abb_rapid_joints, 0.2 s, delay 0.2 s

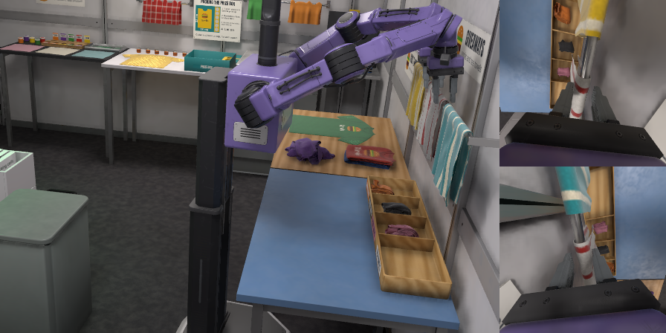R joints 125 13 74 54 -22 -120 -15, 602 -91 1308, 16 2 -99, -98 -9 -16, 36. L joints 132 14 66 61 -18 -115 -6, 585 97 1309, 15 1 -99, 98 9 16, 36. Torso joints 840. Base. Camera 381 -1810 1709, -18 91 -37, 97 22 6
T_ROB_R: MoveAbsJ [125.4,13.0,74.0,54.3,-22.3,-119.5,-15.1], vmax, fine, tool0;
T_ROB_R: g_MoveTo 36.1;
T_ROB_L: MoveAbsJ [131.6,14.3,65.6,60.7,-17.7,-115.3,-6.2], vmax, fine, tool0;
T_ROB_L: g_MoveTo 35.7;
Set_torso [839.5];
Set_base [0.0,0.0,0.0];

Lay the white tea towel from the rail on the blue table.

T_ROB_R: MoveAbsJ [125.3,13.3,73.9,55.1,-22.9,-118.8,-15.2], vmax, fine, tool0;
T_ROB_L: MoveAbsJ [131.5,14.6,65.5,61.2,-18.2,-114.6,-6.3], vmax, fine, tool0;
Set_base [0.2,0.0,0.0];
